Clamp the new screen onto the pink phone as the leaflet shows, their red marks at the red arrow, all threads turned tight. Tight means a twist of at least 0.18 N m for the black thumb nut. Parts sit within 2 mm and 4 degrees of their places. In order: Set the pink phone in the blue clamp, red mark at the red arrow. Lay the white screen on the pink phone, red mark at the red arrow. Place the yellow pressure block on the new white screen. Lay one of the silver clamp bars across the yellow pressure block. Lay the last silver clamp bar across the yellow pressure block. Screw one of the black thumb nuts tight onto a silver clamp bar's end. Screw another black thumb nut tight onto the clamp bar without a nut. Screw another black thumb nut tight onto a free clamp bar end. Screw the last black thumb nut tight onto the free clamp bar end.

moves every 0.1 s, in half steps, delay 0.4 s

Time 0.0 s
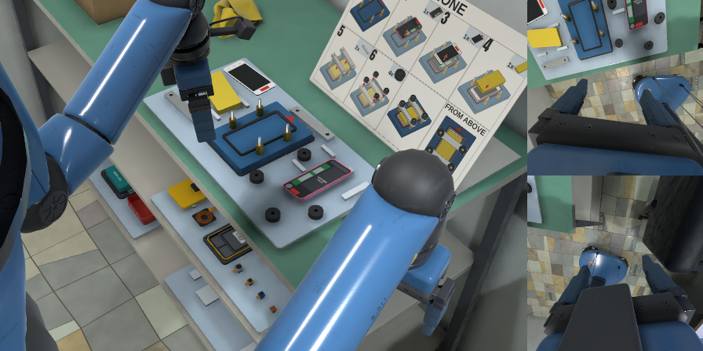C546 R540669367507599510582500443094e488633300 L476669455509599513520511403094e431638384

hold
B500502499
B500507496
B500514493
B499521490
B499528487
B500534483
B500539481
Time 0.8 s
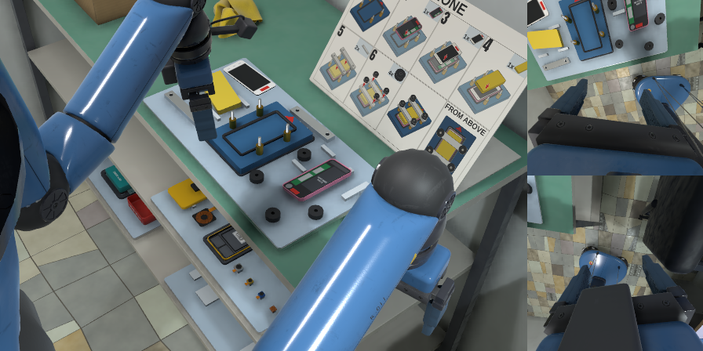C546 R539669367507599510582500442094e487633302 L477669456509599513519511402094e431638386

B499543479
B499547476
B500550474
B500552474
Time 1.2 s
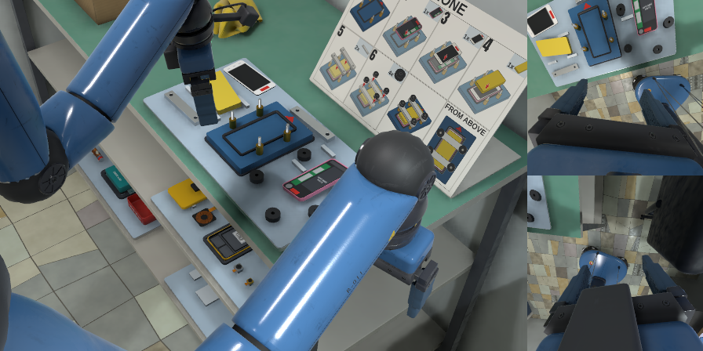C546 R535669376508599510579500438094e480633313 L477669468509599512514511402094e428638399

B500554473
B500554473
B500553473
B500552474
